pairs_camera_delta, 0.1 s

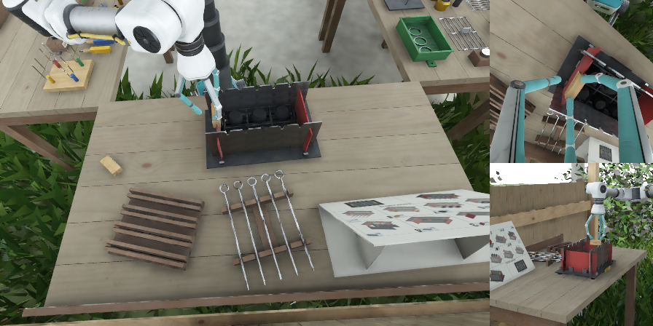R -98 -151 693, 7 45 89, 99 -13 -2, 49, tips 0 -31 200, 27 13 196, -28 12 197. Base. Camera 697, -4 -45 -89

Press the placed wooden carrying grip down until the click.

position x=-3 y=+11 z=+24 rotation rx=+0.5 ry=-1.6 rz=+0.8 grip=+3 index index_x=+0 index_y=+5 index_z=+6 middle middle_x=+2 middle_y=+6 middle_z=+5 | base forward=+0 left=+0 turn_left=+0.0
